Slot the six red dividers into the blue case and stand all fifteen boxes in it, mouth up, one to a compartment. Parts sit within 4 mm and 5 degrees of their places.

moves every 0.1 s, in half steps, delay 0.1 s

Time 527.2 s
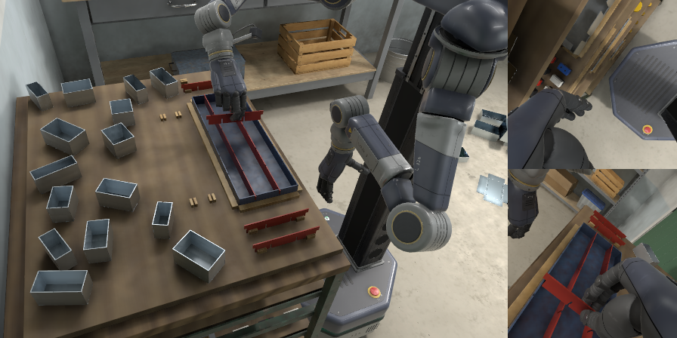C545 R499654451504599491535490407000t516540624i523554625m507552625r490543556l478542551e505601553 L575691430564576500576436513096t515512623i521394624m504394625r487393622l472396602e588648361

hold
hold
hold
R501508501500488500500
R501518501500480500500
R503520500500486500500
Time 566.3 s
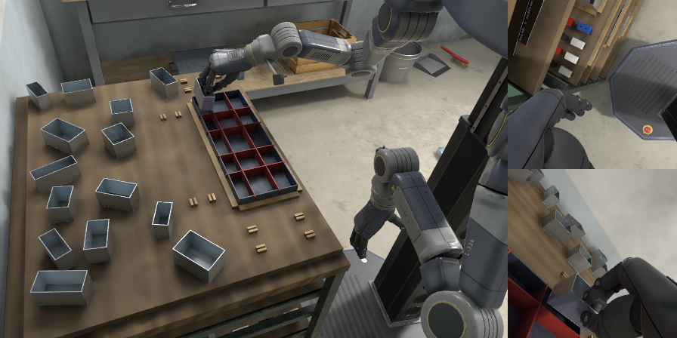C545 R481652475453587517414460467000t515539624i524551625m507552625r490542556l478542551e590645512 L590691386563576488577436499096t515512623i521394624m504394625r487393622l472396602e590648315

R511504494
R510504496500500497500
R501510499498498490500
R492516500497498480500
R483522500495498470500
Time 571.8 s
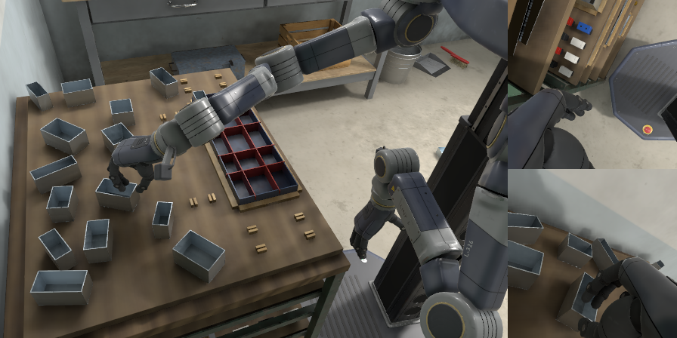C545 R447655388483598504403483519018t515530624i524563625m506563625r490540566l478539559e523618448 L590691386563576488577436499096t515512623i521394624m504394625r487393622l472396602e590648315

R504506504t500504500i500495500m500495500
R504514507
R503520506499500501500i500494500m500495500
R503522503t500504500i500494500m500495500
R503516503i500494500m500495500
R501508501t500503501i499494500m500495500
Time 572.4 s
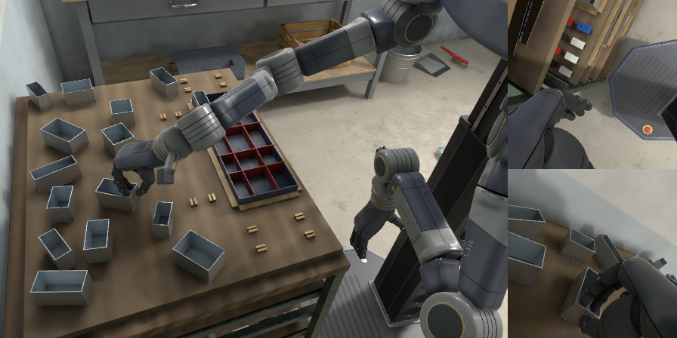C545 R447659388483598503403482519008t515534624i524557626m506557625r490540566l478539559e524621449 L590691386563576488577436499096t515512623i521394624m504394625r487393622l472396602e590648315

Rt500504501m500495500
R503498500t500504500
R501486501i500497499m500499499
R506476503500496500500t501507497i499495498m500497498r500500499
R526472511501480501500t501512495i498493497m499495497r500500497l501501498e495504545
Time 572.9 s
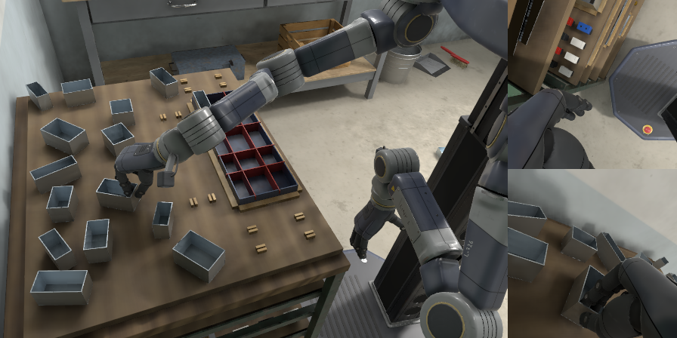C545 R447660388483598503403482519000t515538625i524552626m507552626r490540566l478539559e524621449 L590691386563576488577436499096t515512623i521394624m504394625r487393622l472396602e590648315

R547472521503462503500t502516494i498492497m499492496
R560476528503452506500t502515495r500500497l501501497
R567482529503450506500r500500497
R570486529503448506500l500500498
R568488528500448506500r500500497l500500498e533526589
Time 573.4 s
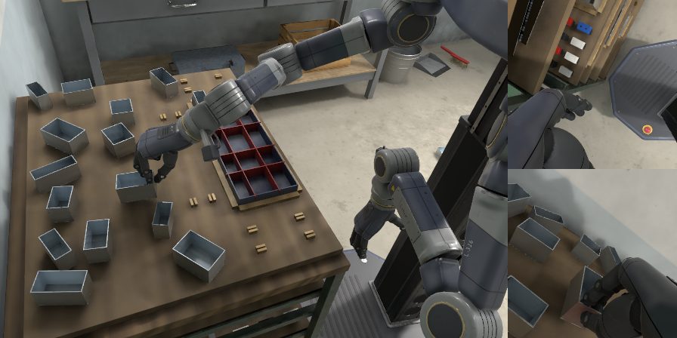C545 R459653393478598499403479485000t515539624i524550626m506552625r490540562l479540556e527627469 L590691386563576488577436499096t515512623i521394624m504394625r487393622l472396602e591648315

R568490528500448506500e536518586
R568490528500448506500r500500497l500501498e542516580
R570492529500448506500e543512576
R571492528499448504500r500501497l500501498e545504575
R568492528497448506500e545498572
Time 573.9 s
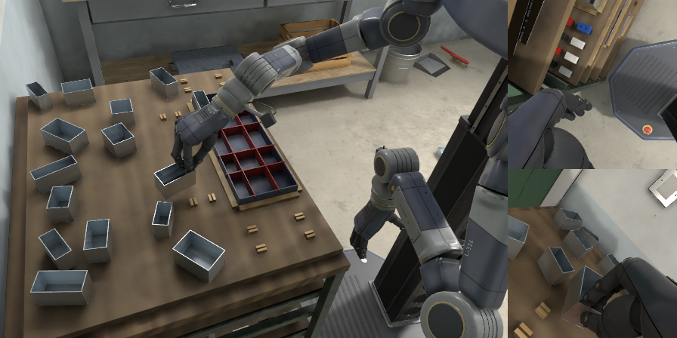C545 R477650401475596488424473441000t515539624i524550626m506552625r490540559l479540553e538633492 L590691386563576488577436499096t515512623i521394624m504394625r487393622l472396602e591648315

R568492528497448506500
R567494529499448504500r499501499l500501499
R567494529496448504500
R567496529496448504500
R565496528496448504500r500502499
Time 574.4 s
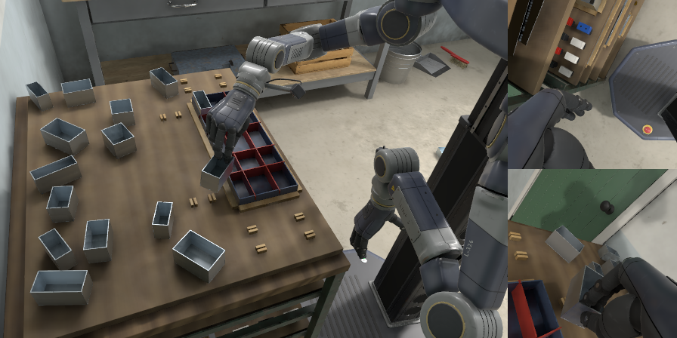C545 R496649408479595475462469413000t515539624i524550626m506552625r490542556l478542551e550631509 L590691386563576488577436499096t515512623i521394624m504394625r487393622l472396602e591648315

R567498526494446503500
R565498528493446501500
R565500528493448501500
R564502526496450501500e516506504
R555506523496456501500e509502503
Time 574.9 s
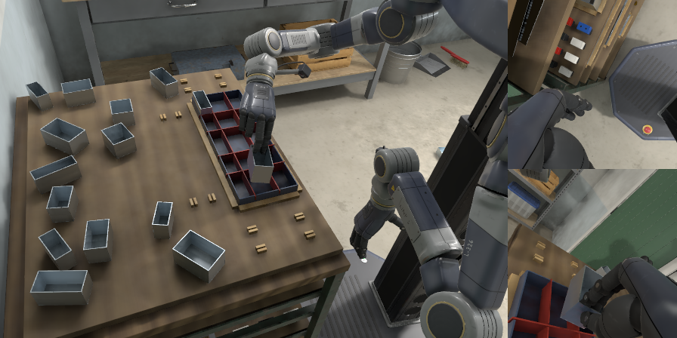C545 R515648415491592463509463407000t515539624i524550626m506552625r490543556l478542551e560633515 L590691386563576488577436499096t515512623i521394624m504394625r487393622l472396602e591648315

R544506518494464500500e504502499
R527504510496478499500
hold
hold
hold
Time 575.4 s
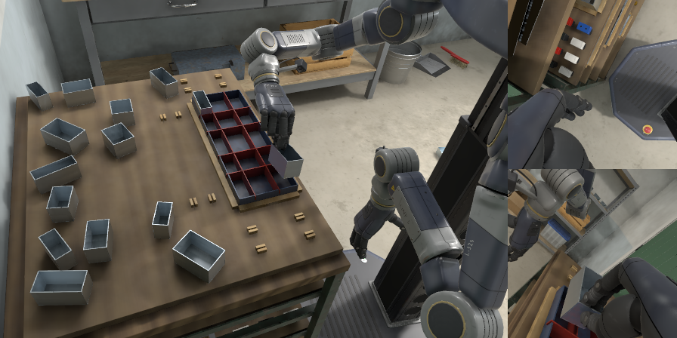C545 R524650419501591458533460414000t515539624i524550626m506552625r490543556l478542551e562634515 L590691386563576488577436499096t515512623i521394624m504394625r487393622l472396602e591648315

hold
hold
R501500499
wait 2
R503500500
hold
R504500499503502500500
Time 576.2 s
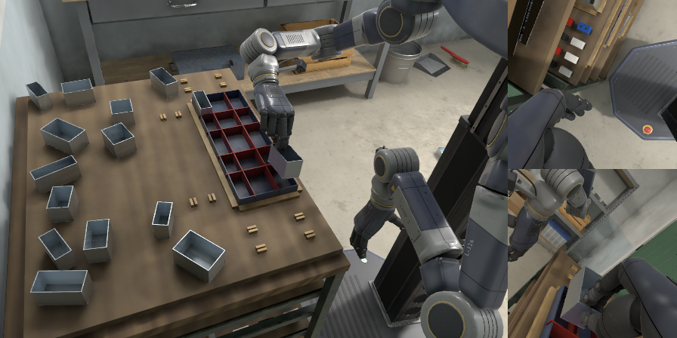C545 R524650419501591458533460414000t515539624i524550626m506552625r490543556l478542551e562634515 L590691386563576488577436499096t515512623i521394624m504394625r487393622l472396602e591648315

R503504497504508501500
R504508496503512503500
R503512497501510501500
R503514500
R503508506
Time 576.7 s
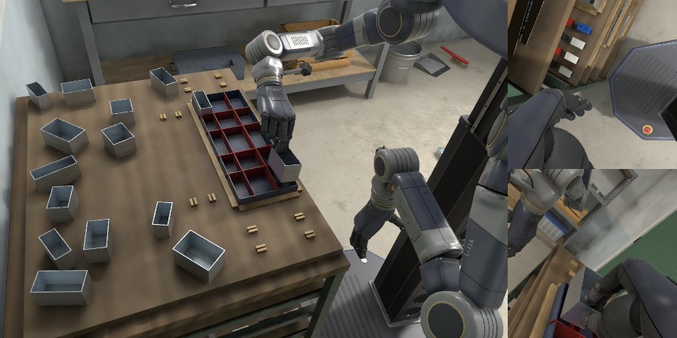C545 R524652418498592460527463411000t515539624i524550626m506552625r490543556l478542551e564635516 L590691386563576488577436499096t515512623i521394624m504394625r487393622l472396602e591648315

R506502508
R504506504506500497500
R500512497513498493500t503514495i497492497
R496518487521498487500
R493522482524498484500
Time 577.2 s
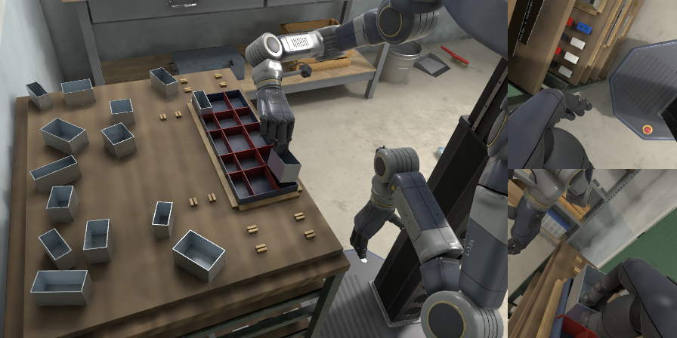C545 R525655419500594465527466410000t514539624i524550626m506552625r490543556l478542551e563634516 L590691386563576488577436499096t515512623i521394624m504394625r487393622l472396602e591648315

R496522487518500490500
R501516493510500498500
R504508496504500501500
hold
hold
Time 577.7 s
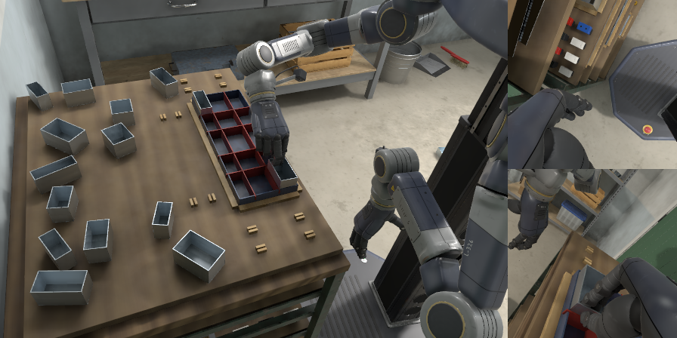C545 R524660417507597478525477406000t514539624i523550626m506552625r490543556l478542551e554630513 L590691386563576488577436499096t515512623i521394624m504394625r487393622l472396602e590648315

hold
R501500501t502507498i499496499m500496498
Rt499500500i500499500m500499500e499494504
Rt500498500i500501500m500502500
Rt500498500i500506501m500503500
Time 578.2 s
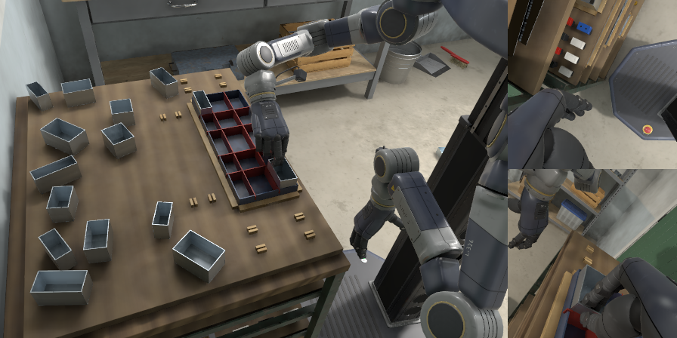C545 R524660417507597478525477406000t514538625i523550626m507552625r490543556l478542551e554629513 L590691386563576488577436499096t515512623i521394624m504394625r487393622l472396602e591648315

R501498499t500497499i500507501m500504499
R501494499t501493500i500514501m500508500r500499502l500499501
R503478500i500509499m500509500r500496504l500500503
R501460496500502503500t501496500r500499505l500499504
R488452475500514506500r500499503l501497504
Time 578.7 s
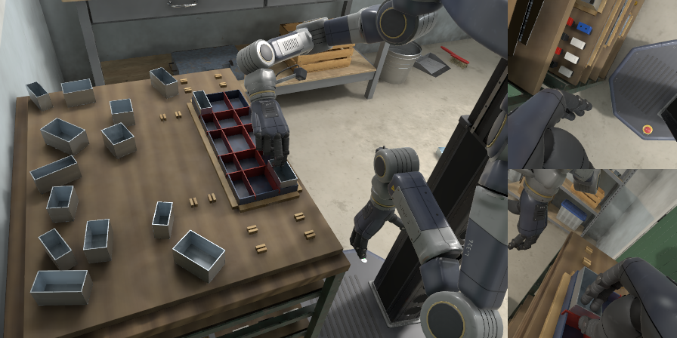C545 R524658417507597478525477406015t515531624i523562626m507560625r490542557l478541552e553628514 L590691386563576488577436499096t515512623i521394624m504394625r487393622l472396602e590648315

R474456452501524507500r500500506l501498505
R464470431500530508500e449472472
R455484420502534510500r500499504
R454494416502534510500r500500502l500500502
R454500416502534510500
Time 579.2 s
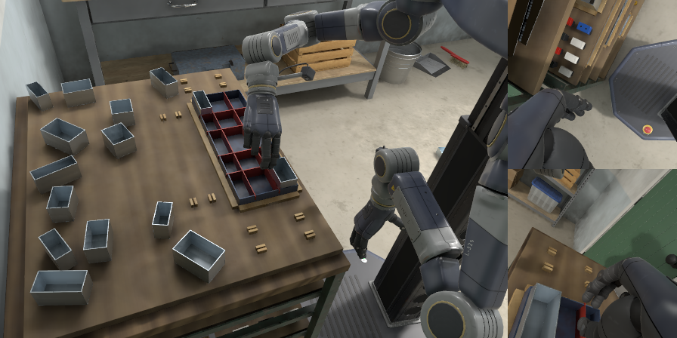C545 R516649405497598479508479403018t515530624i523563625m507563625r490540564l478539558e542621508 L590691386563576488577436499096t515512623i521394624m504394625r487393622l472396602e590648315

R454506416503534511500
R452508414503534511500
R452510414503534511500
R452514417504534510500
R452516417504534510500e469494400
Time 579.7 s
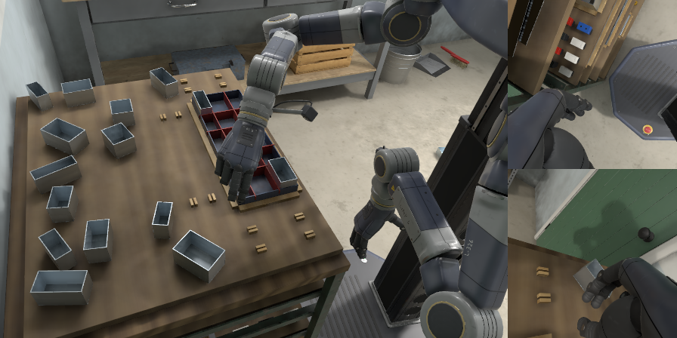C545 R501650379482597486476482405018t515530624i523563625m507563625r490540566l478539560e527618488 L590691386563576488577436499096t515512623i521394624m504394625r487393622l472396602e590648315

R454518418504532510500
R461518431506528508500
R470516448504522507500
R483508475503514506500
R494502494
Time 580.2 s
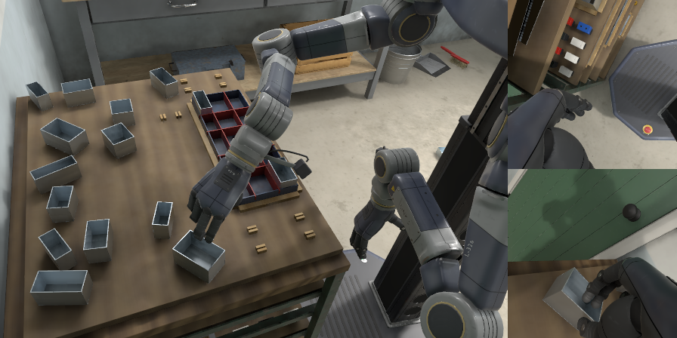C545 R489654359473596496452483414018t515530624i523563625m507563625r490540566l478539560e521616462 L590691385563576488577436499096t515512623i521394624m504394625r487393622l472396602e590648315

R500500503
hold
hold
hold
R500500503
hold
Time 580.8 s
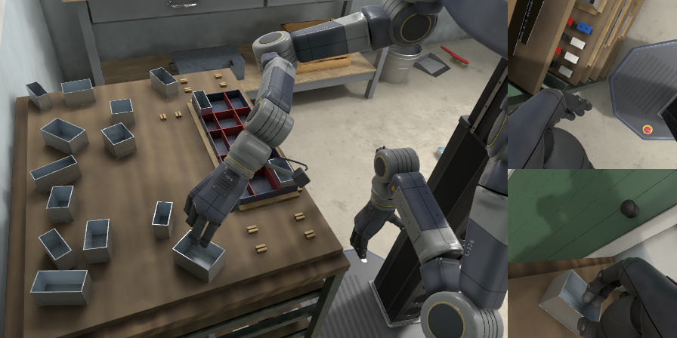C545 R488655358471596498450483415018t515530624i523563625m507563625r490540566l478539560e522617460 L590691386563576488577436499096t515512623i521394624m504394625r487393622l472396602e590648315

hold
hold
R503512503t500504500i500495500m500495500
R504526501499498499500
R504526501t500504500i500495500
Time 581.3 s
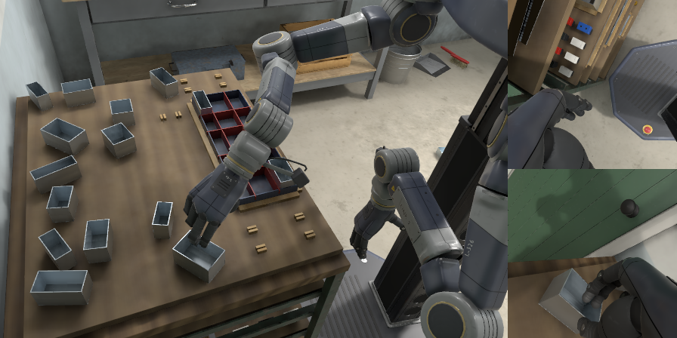C545 R488655359471596498450483415018t515530624i523563625m507563625r490540566l478539560e522617461 L590691386563576488577436499096t515512623i521394624m504394625r487393622l472396602e590648315

R503518503t500504500i500495500m500495500
R501510501t500504500i500495500m500495500
R501504501i500495500m500495500
Rt500504500i500494500m500495500
Rt499504500m500496500
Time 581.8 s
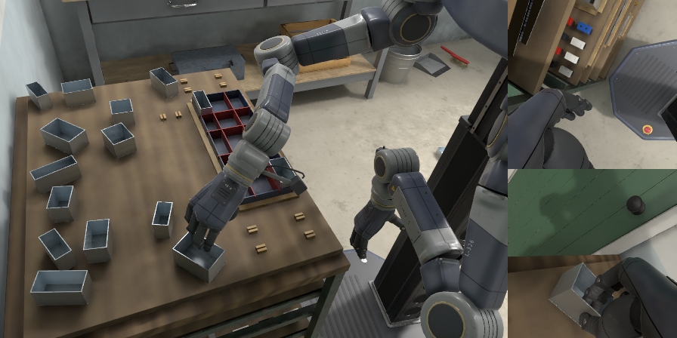C545 R488661359472596497451483414003t516537624i523555626m507555625r490540566l478539560e523620461 L590691386563576488577436499096t515512623i521394624m504394625r487393622l472396602e590648315

R501488501e494488500
R503476508499502501500t500504498i499496498m499498498l501500499
R505468538497508503500t501510496i499495497m499496497r500500497l501500497
R506468573497512503500t502515494i498493497m499493496
R508474595497514503500t502514495i499494498r500500497e512508579
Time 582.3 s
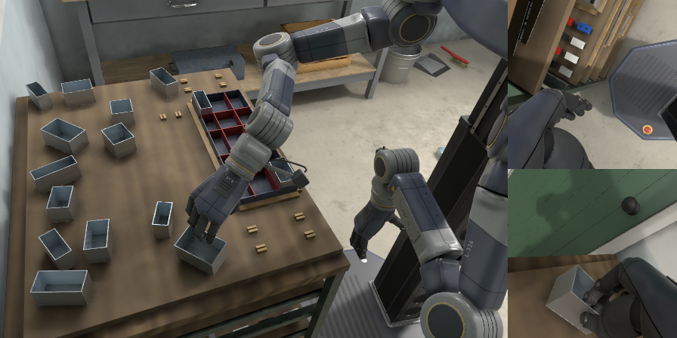C545 R488657362471596497449482416000t515539624i524551625m506553625r490540565l479539559e522619465 L590691385563576488577436499096t515512623i521394624m504394625r487393622l472396602e591648315

R508478603497516506500i498494498r500500497l501500497e519510586
R507482605497516506500i498493497e528514586
R508486603499516504500r500500497e535514585
R508486603499518504500r500500497l500500498e540514582
R510486605499518504500e548512583
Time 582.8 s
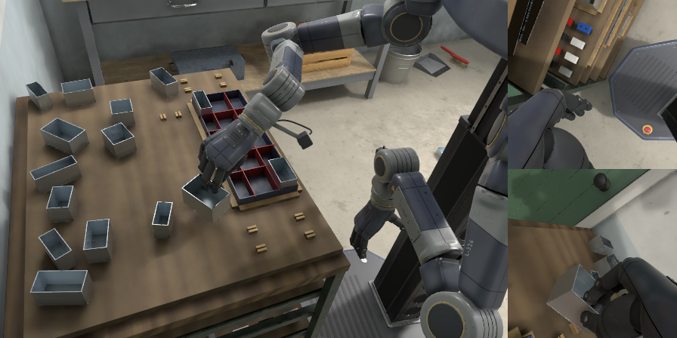C545 R490651390466594499438477425000t515539624i523551625m506552625r490540561l479539555e529622488 L590691386563576488577436499096t515512623i521394624m504394625r487393622l472396602e591648315

R510488605499516504500e556510580
R510488605499516504500r500501498l500501498e563508579
R507488605500516506500e570508574
R508490603500516506500e576504569
R510490602499518504500r499501499l500501499e581500566
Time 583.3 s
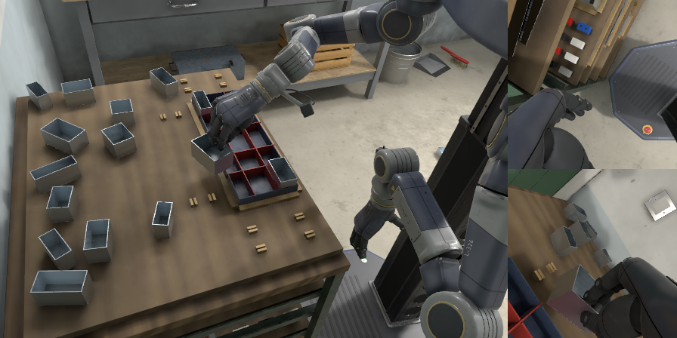C545 R492647419462592502428472436000t515539624i524551625m506552625r490541557l479540552e546625510 L590691386563576488577436499096t515512623i521394624m504394625r487393622l472396602e591648315

R508490603497518506500e590496560
R507492602500516506500
R508494603500516506500r500502499l500501500
R508494603500516506500
R510494602500516506500e601480532
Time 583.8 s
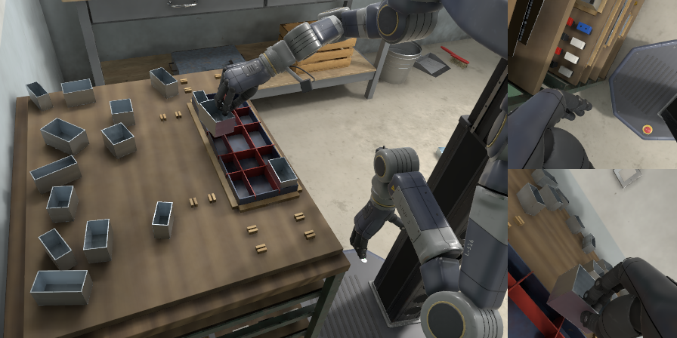C545 R493645448457590507421467449000t515539624i524551625m506552625r490542556l478541551e572625526 L590691386563576488577436499096t515512623i521394624m504394625r487393622l472396602e591648315

R510496602500516506500e598474523
R508500600500516506500e592474512
R507502588500514506500
R505504566500512503500
R503504537
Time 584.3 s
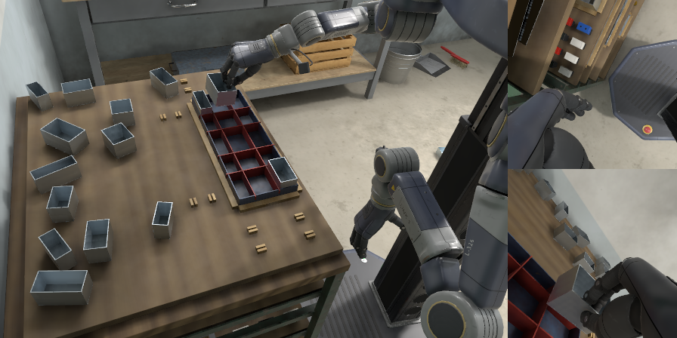C545 R495645475454588513416462461000t515539624i524551625m506552625r490543556l478542551e599619531 L590691386563576488577436499096t515512623i521394624m504394625r487393622l472396602e591648315

hold
hold
hold
hold
hold
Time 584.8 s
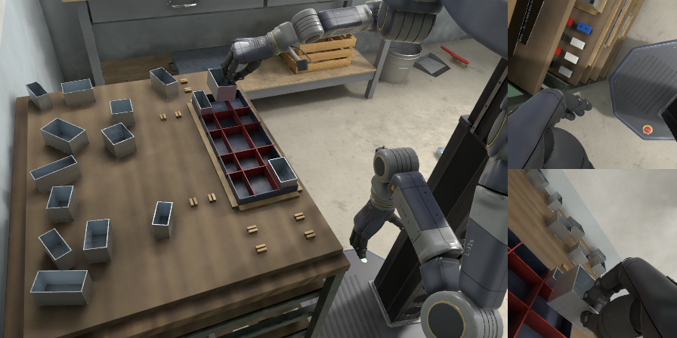C545 R495646480455588515415462463000t515539624i524551625m506552625r490543556l478542551e603618531 L590691386563576488577436499096t515512623i521394624m504394625r487393622l472396602e591648315

R503496497
hold
R503498497499500501500
R503498497
hold
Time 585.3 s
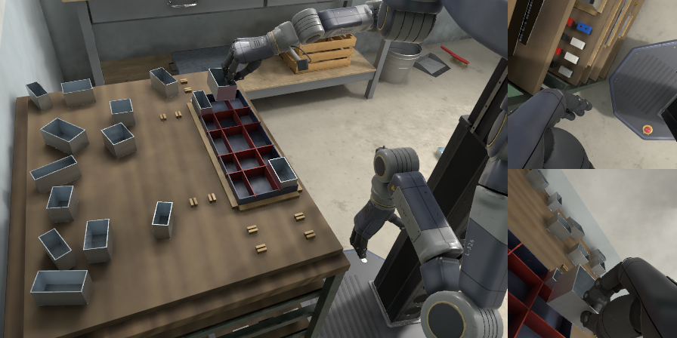C545 R495646480454588514415462463000t515539624i524551625m506552625r490543556l478542551e603618531 L590691386563576488577436499096t515512623i521394624m504394625r487393622l472396602e591648315

hold
R503504497504504507500e504520490
R503510494506506511500e508534483
R504518493504504507500e506516491
R503524497503502503500e499496501
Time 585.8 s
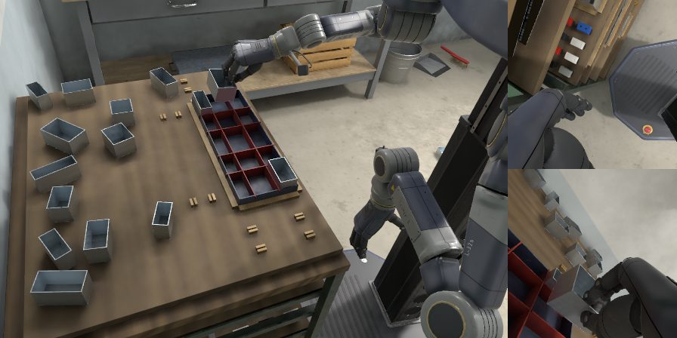C545 R495647480451585517416459465000t515539624i524551625m506552625r490543556l478542551e604622529 L590691386563576488577436499096t515512623i521394624m504394625r487393622l472396602e591648315

R499522501e499498501
R497516503e499502499
R499512501e500502500
R503514497e499498501
R508508494t503513495i499494498m499493496e500488506
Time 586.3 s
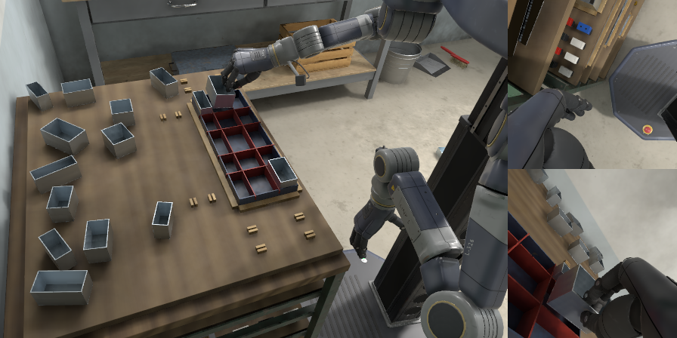C545 R495652480450585519416458465000t515539624i524551625m506552625r490543556l478542551e604622529 L590691386563576488577436499096t515512623i521394624m504394625r487393622l472396602e591648315

R511502494e499480510
R507504499497500494500
R497510500497498486500
R489518503497498477500
R484522502494500472500
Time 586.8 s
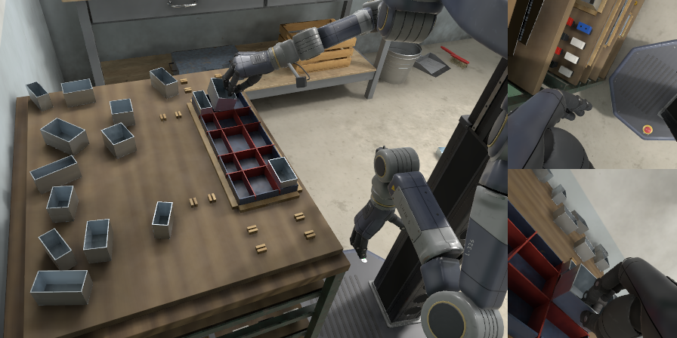C545 R496655479454587517414462465000t515539624i524551626m506552625r490543556l478542551e600616532 L590691386563576488577436499096t515512623i521394624m504394625r487393622l472396602e591648315

R487518502497500477500
R493512499501500487500
R500506497
hold
hold
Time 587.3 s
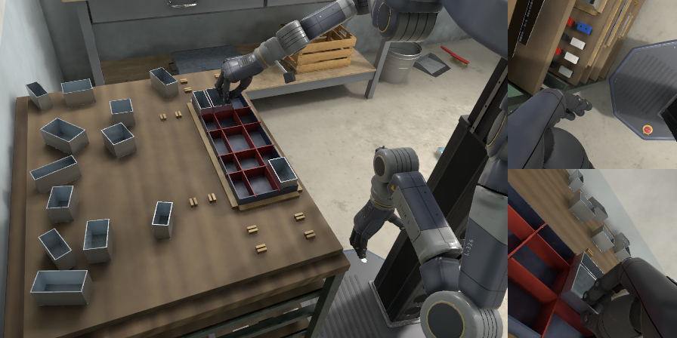C545 R493660479470594516409476465000t516539624i524551626m506552625r490543556l478542551e588606535 L590691386563576488577436499096t515512623i521394624m504394625r487393622l472396602e591648315

hold
hold
Ri497493497
Rt501507498i499497499m500497499
R501500499t501500500i501500500m500499500
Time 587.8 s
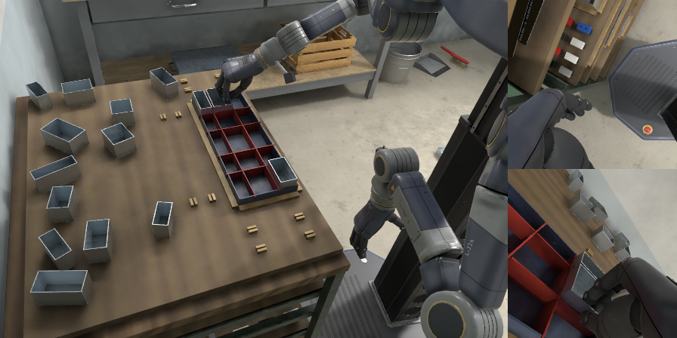C545 R493660479470594516409476465000t515539624i524551625m506552625r490543556l478542551e588606535 L590691386563576488577436499096t515512623i521394624m504394625r487393622l472396602e591648315

Rt500498500i501502500m500501500
Rt500497500i500503500m500503500
Rt500497500i500504500m500504500
R503498500t500492500i500512500m500509500r500499502l500499501
R503486500t500490500i500510500m500508500r500500504l500500503
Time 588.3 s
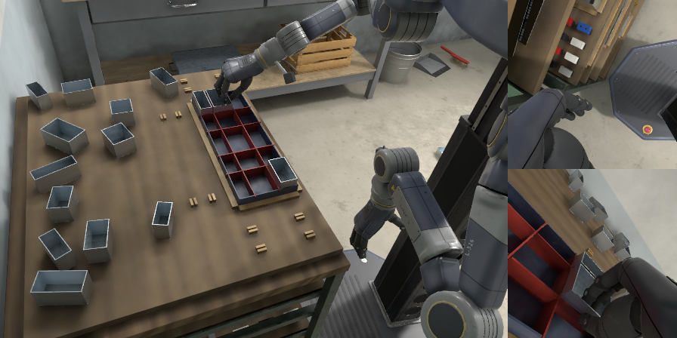C545 R493660479469594516409476465005t515536624i525555626m506556625r490543556l478542551e588607535 L590691386563576488577436499096t515512623i521394624m504394625r487393622l472396602e591648315

R503468500t500494500i499507500m500506500r500499505l500499504
R498460479499502499500t500499500r500497505l501497504
R490468442497504497500m500501500r500497504l501498505
R481478417497508497500r500498503e402524480
R478488403494510497500r500500502e386532464
